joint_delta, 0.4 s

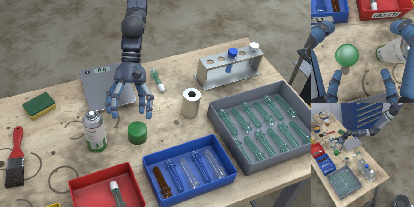R joints -67 31 73 3 -61 116, 265 586 1023, 29 62 -73, 66 -68 -31, 121, tips 0 -69 147, 69 0 147, 0 69 146, -74 -1 146. Torso joints 520. Base. Camera 453 1230 1824, -26 -61 -75, -93 37 2

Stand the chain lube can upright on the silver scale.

R549445600506516321501i500500500m500500500r500500500 B500500500
